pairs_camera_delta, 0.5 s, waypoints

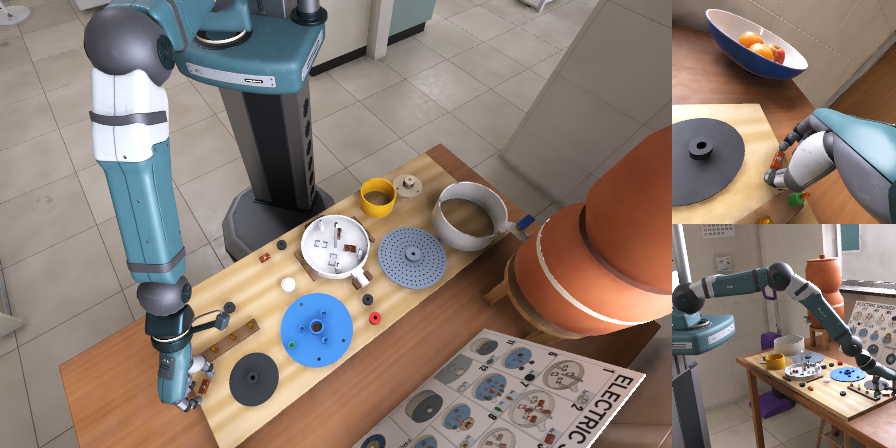R -265 323 635, 18 56 81, -29 82 -50, 21, tips 16 21 125, 15 71 126, 7 43 74. Base. Camera 748, 2 -52 -86

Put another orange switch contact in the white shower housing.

position x=+0 y=+1 z=+0 rotation rx=+0.0 ry=-0.1 rz=+0.2 grip=-11 thumb thumb_x=+0 thumb_y=+8 thumb_z=+0 index index_x=+0 index_y=-9 index_z=+0 middle middle_x=+0 middle_y=+0 middle_z=+0 | base forward=+0 left=+0 turn_left=+0.0
